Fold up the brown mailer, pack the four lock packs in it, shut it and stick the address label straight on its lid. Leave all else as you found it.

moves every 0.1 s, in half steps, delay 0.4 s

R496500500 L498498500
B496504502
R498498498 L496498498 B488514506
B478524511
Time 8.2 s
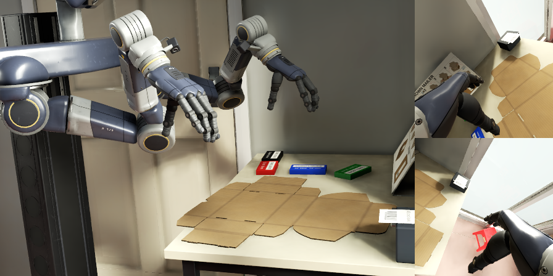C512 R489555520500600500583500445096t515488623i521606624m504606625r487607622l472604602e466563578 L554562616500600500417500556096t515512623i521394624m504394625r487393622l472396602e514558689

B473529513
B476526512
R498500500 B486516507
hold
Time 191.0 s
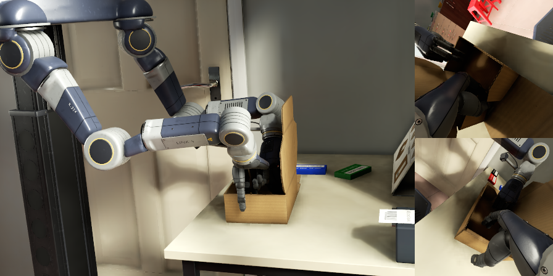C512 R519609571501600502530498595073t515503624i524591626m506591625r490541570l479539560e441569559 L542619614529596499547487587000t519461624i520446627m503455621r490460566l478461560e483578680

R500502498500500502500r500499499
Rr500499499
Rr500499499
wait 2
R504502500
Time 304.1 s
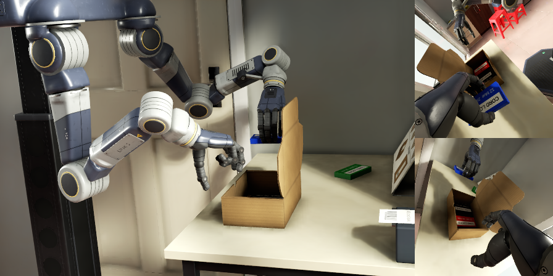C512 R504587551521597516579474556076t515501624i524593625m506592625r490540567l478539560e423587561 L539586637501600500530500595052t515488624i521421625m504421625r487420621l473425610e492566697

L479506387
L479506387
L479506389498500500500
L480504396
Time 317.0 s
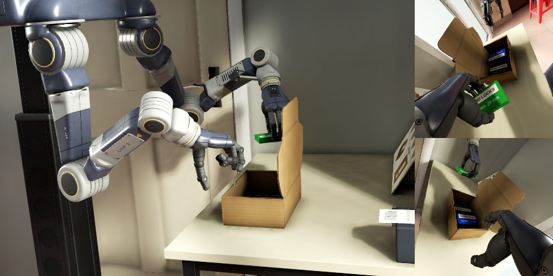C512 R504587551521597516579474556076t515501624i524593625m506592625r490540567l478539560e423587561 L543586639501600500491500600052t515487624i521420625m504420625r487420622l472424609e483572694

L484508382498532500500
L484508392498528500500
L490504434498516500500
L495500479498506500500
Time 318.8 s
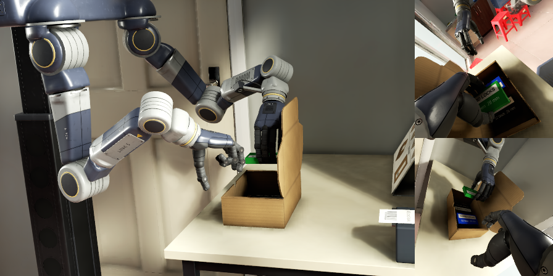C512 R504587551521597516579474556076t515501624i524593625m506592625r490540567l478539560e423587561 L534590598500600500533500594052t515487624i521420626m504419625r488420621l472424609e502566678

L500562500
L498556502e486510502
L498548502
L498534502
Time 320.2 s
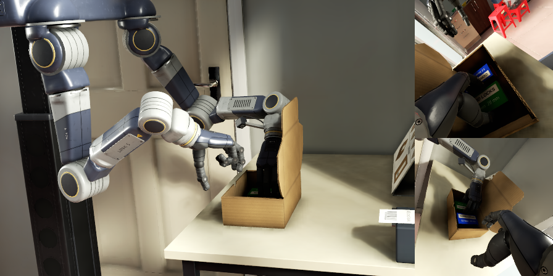C512 R504587551521597516579474556076t515501624i524593625m506592625r490540567l478539560e423587561 L534614598500600500533500594052t515487624i521420626m504419625r488420621l472424609e494573677

Lt500503500i500496500m500496500r500495500l500495500
Lt500507500i500492500m500493500r500492500l500489500
Lt500510500i500490500m500491500r500490500l501487499
hold
Lt500504500l501496499
Ll500497499
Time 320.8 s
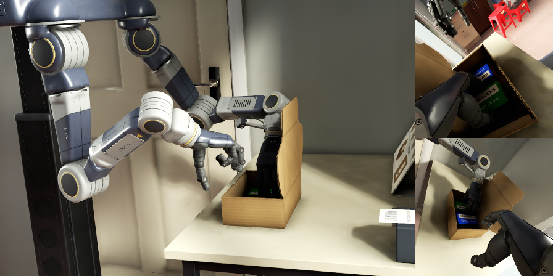C512 R504587551521597516579474556076t515501624i524593625m506592625r490540567l478539560e423587561 L534614598500600500533500594058t515490624i521417626m504416626r488417622l472421609e494573677

hold
hold
L498488500
L498468500
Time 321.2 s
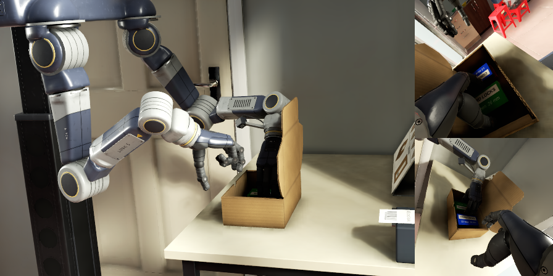C512 R504587551521597516579474556076t515501624i524593625m506592625r490540567l478539560e423587561 L534614598500600500533500594077t515499624i521407626m504408626r488407622l473408608e494573677

L498444500
L498426502
L497418508500496502500
L497416518501490504500
L496430540501480508500e504488525
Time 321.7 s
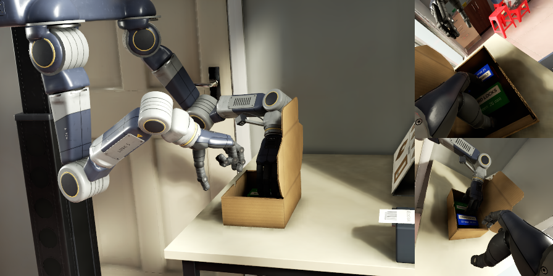C512 R504587551521597516579474556076t515501624i524593625m506592625r490540567l478539560e423587561 L534611598500600500533500595077t515499624i521407626m504408626r488407622l472406607e495572677

L492456568500468514500
L491476588501458520500
L491484596501452522500
L491486598501452522500
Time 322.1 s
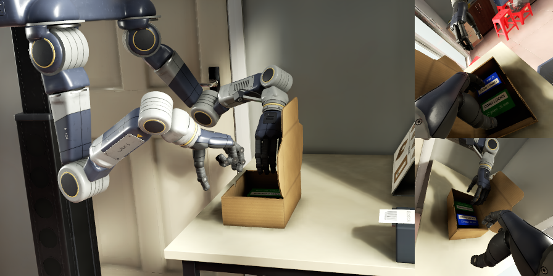C512 R504587551521596516579474556076t515501624i524593625m506592625r490540567l478539560e423587561 L534594600499600500529501596077t515499624i521407626m504408626r488407622l472406607e499569679

L489486599503452523500
L490488575502462516500
L495496534501482508500
L499500508
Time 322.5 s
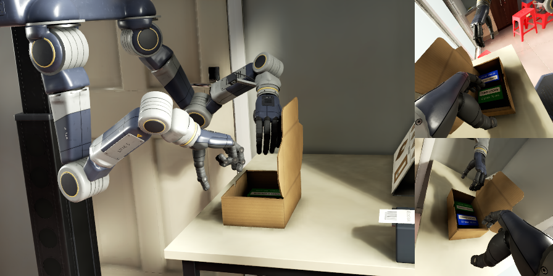C512 R504587551521596516579474556076t515501624i524593625m506592625r490540567l478539560e423587562 L532587617486599497499503600077t515499624i521407626m504408626r488407622l472406607e489573687

hold
hold
Rt500499500i500501500m500501500
Rt500497500i499504500m500503500r500499504l501500501
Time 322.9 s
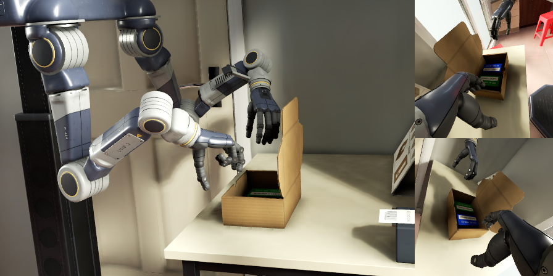C512 R504587551521597516579474556076t515501624i524593625m506592625r490540567l478539560e423587561 L530584633476597492472501596077t515499624i521407626m504408626r488407622l472406607e479576690

Rt500492500i498509500m499507500r499502525l502497513
Rt500489499i498510499m499511500r497527550l499509537
Rt500490499i498506500m498511500r497554550l495542547
Ri499505499r498564529l491567528
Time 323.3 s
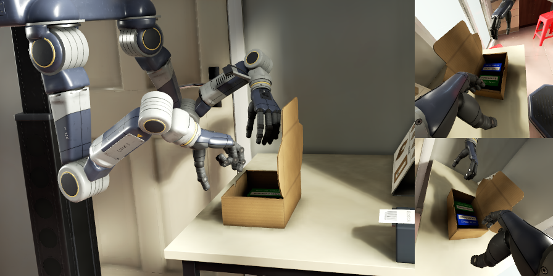C512 R504587551521597516579474556077t515501624i524593625m506593625r490540567l478539560e423587561 L530585633475597492472500596077t515499624i521407626m504408626r488407622l472406607e480576690

Rr500537508l494556506
Rr501517498l498526494
Rr500508499l500507497
R485498506504504511500t500512501i500492501m500491500r500495499l500495503 L509498505497492508500t500492500i500507500m500508500r500508500l500508502
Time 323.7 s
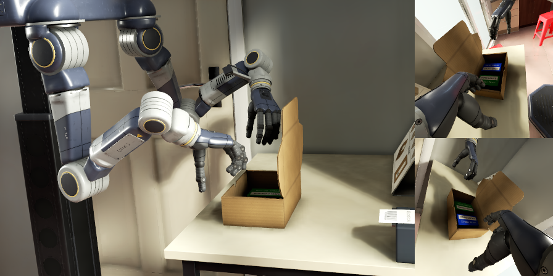C512 R504587551521597516579474556096t515489623i521604625m504605625r487574621l476559606e423587561 L530585633475597493472500596077t515499624i521407626m504408626r488407622l472406607e480576690

R463496515510514528500t500515501i500488501m500488500r500489500 L528498518489478521500t500489500i500510500m500512500r500512500l500511502
R454494523512518538500t500510501i500488501m500488500r500489499l500493504 L542498529483468530500t500489500i500510500m500512500r500512500l500508501e510490512
R457496530512516538500t500505500i500495500m500495500l500497501 L546498531481464531500t500491500i500510500m500505500r500505500l500505500e510490512
R473500542506510529500t500502500i500499500m500499500r500498500l501497501 L546500529481464529500t500497500i500504500m500504500r500504500l500504500
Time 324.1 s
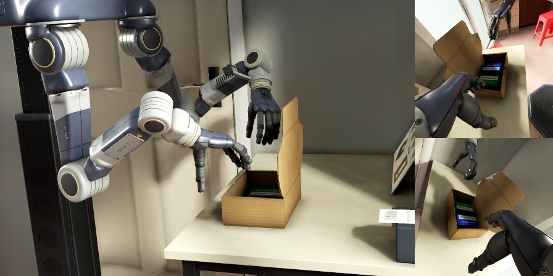C512 R504587551520597516579474555096t515488623i521606624m504606625r488604622l472602604e423587561 L530585633475596492472500596077t515499624i521407626m504408626r488407622l473406607e480576690

R495504558496502516500t500511500i500497500m500499500 L547500525481466529500t500497500i500504500r500503500
R521510574485496504500t500501500i500498500m500497500 L554502516483470530500i500503500
R541514587479488493500t500509500i500495500m500496500 L564506504484476526500t501485498i500510499m500505499
R550516593476484486500t500496500i500499500m500498500 L577510488483480522500t500496499i500503499m500502499
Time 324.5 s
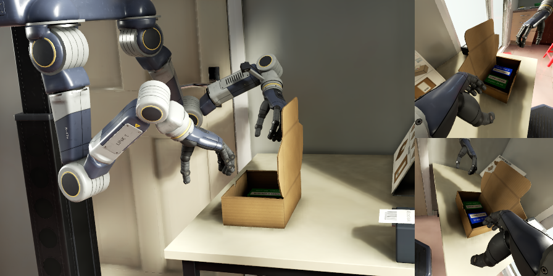C512 R494587557496597524590493544077t515501624i521593626m504594625r488592621l472593608e423587561 L539584638458587472449503586052t515487625i521420626m504420626r488419622l473417609e482574691

R554518593474482484500 L587512475481484519500t500501500i500498500m500499500
R556522582478484486500 L590512467481486517500m500498500
R558528557483488489500i500501500 L588512465483488516500
R560536533489492490500 L577510461486490512500i500499500
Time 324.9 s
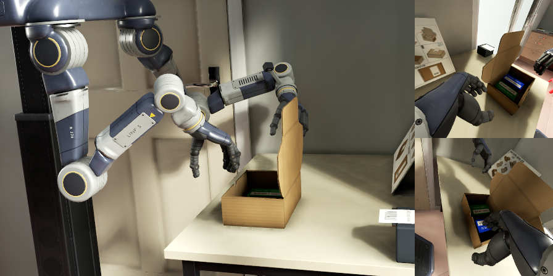C512 R500589574494599511587500549067t515508624i521590625m504591625r488591622l473590609e423587562 L553585640449571452432501573039t515479624i521427625m504424625r488422622l473419609e487572692

R565544512t500499500 L552508451489492508500
R563550498 L525506443493494505500
R548548491 L498502435498496502500
R528542492 L480502430e484524485
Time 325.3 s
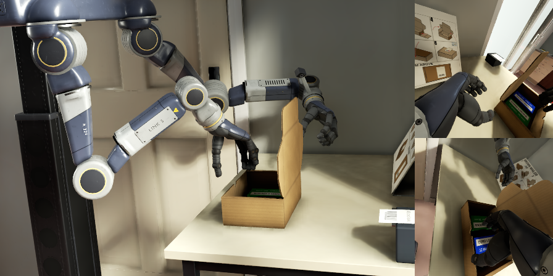C512 R514595589502600495582501558072t515504624i521590626m504591625r488591622l473590609e429586561 L573587632445555437425500566046t515484624i521422626m504423625r488422622l473420609e503562686

R511536496 L472502429e482526487
R501534496 L475500439e486520486
R498534498 L485500467
R498528498 L495498491498500500500
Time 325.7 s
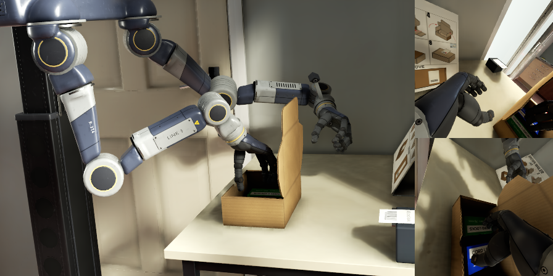C512 R526606590503600494581501559072t515503624i521590626m504591625r488591622l473590609e435585561 L577588619445550433422500563047t515484624i521422626m504423625r488422622l473420609e510558678

R494522497 L498498500
hold
Rt501502500
Ri501502500
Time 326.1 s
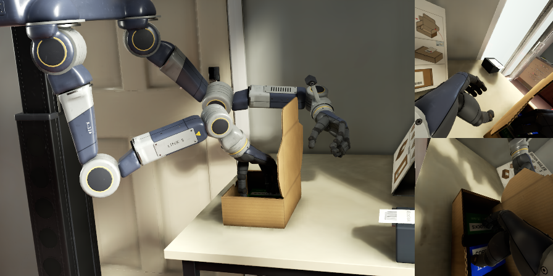C512 R527612590505600495581499559073t515502624i521590625m504591625r488591622l473590609e433585561 L573589609446550433422500563047t515484624i521422626m504423625r488422622l473420609e506563676

hold
Rt502503501 L498500500
Ri500502500 L484500512
L464498525
L452498523
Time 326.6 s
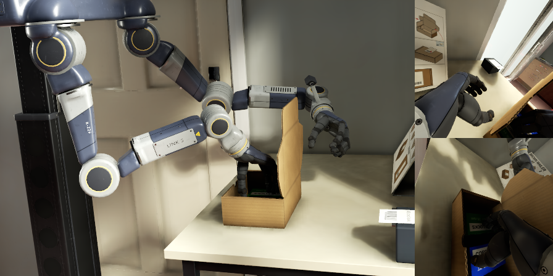C512 R527612590505600495581499559073t514502624i521590625m504591625r488591622l473590609e433585561 L573588609445550433422501563047t515484624i521422626m504423625r488422622l473420609e506563676

L448500512
Rt502504500i500502500 L445500500
R494522497 L446500486t501502500
L450500470t502504501
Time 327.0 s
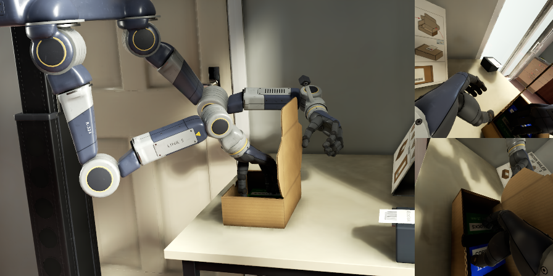C512 R527612589505600495581499559073t515502624i521590625m504591625r488591622l473591609e433585561 L568588613446550433422501563046t515484624i521422626m504423625r488422622l473420609e502566678

L456500457t503506501
Rt502505501 L469498449t505506501
Ri500502500 L482498445t505505501e497504491
Rt502506501 L492500460t504502500
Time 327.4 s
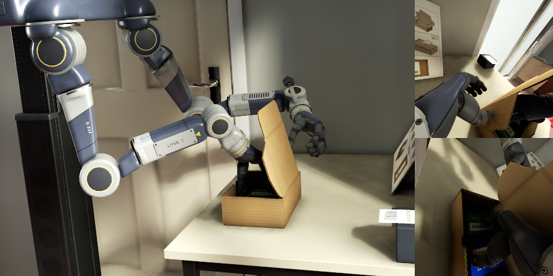C512 R527612590505600495581499559074t515501624i521590625m504591625r488591622l473591609e433585561 L557588612446550432422501563043t512480624i521422626m504423625r488422622l473420609e492574680

L497500483
Lt503499500
Lt502498500
Lt501500500i500503500m500502500r500503500l500502500
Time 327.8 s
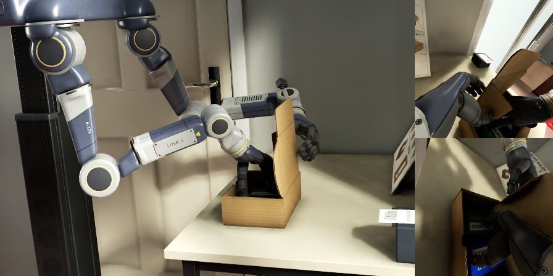C512 R527612589505600495581499559074t515502624i521591625m504591625r488591622l473591609e433585561 L552588602445550433423501564050t515487625i521422626m504423625r488422622l473420609e488577678

Rt502506501 L501500496502498502500t499499500i500505500m500504501r500505500l500505500
L503498494503498505500i500505500r500505500
L503498494505498505500i500506500m500505500r500505500l500505500
L501500494505496505500t500499500i500506500m500506500r500505500l500505500
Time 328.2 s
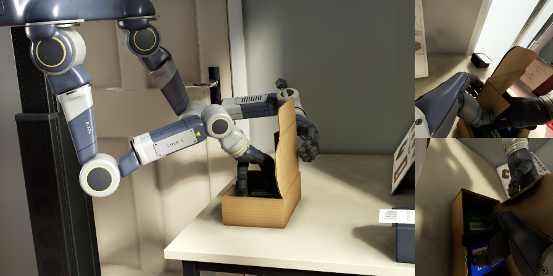C512 R527612589505600495581499559074t515502624i521591625m504591625r488591622l473591609e433585561 L551588601445550433423501563051t516488625i521422626m504423625r488422622l473420609e488577677

Rt502507500i501500500 L501500494503496505500i500506500m500506500r500505500l500505500
Ri501500501 L501500494503496505500i500506500m500505500r500505500l500505500
L503498494503496505500i500506500m500506500r500505500l500505500
L501498494503496507500i500506500m500506500r500505500l500505500
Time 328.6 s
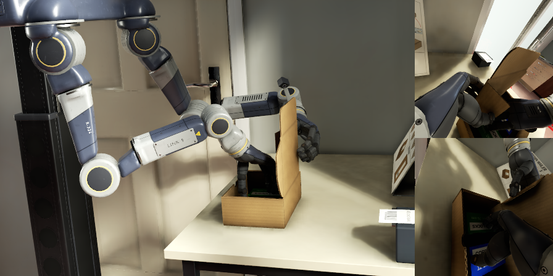C512 R527612589505600495581499559074t515502625i521591625m504591625r488591622l473591609e434585561 L552588601445550433422496562045t515489625i521429626m504428626r488428622l472425609e489576677

Rt502507501 L501498494503496507500m500506500r500505500l500505500
Ri500499500 L501498494505498505500i500500499m500506500r500505500l500505500
L501498496505498505500m500506500r500505500l500505500
L501498496503496505500t502489499i500505499m500502499r500507500l500507500
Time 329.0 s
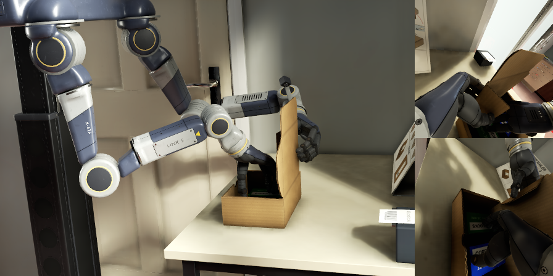C512 R527612589505600495581499559073t515503624i521592626m504591625r488591622l473591608e433585561 L552588600445550433420492560039t513489624i521436626m504435626r488434622l472432609e489576677

L501498494503496505500t503480498i500510498m500503498
Ri500499500 L501500494503496505500t503473496i500513497m500504497
L501500496503498505500t502479496m500506497r500505498
Lt501484496i499513496m500508498r501506497l500505500
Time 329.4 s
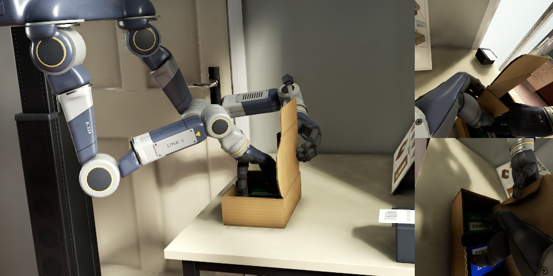C512 R527612589505600495581499559073t515502624i521591626m504591625r488591622l473591608e433585561 L553588599444549433419487557037t513490624i521437625m504440627r488440622l472438609e490575677

Ri500498500 Lt499492498i499512497r501507497l500506500
Lt499493498
Li499510497m501504499
Lt500487497i499513496m501507499l501503500
